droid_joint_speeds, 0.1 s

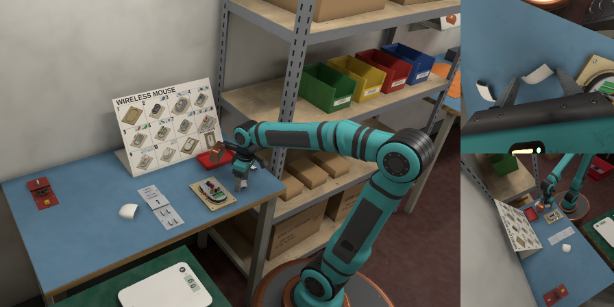R joints 13 -14 129 0 65 -18, 467 -92 812, 0 0 -100, -9 100 0, 75. Camera -23 1036 1829, 36 -73 -58, -87 -49 8

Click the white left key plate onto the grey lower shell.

[0.00, 0.00, 0.00, 0.00, 0.00, 0.00, 0.34]
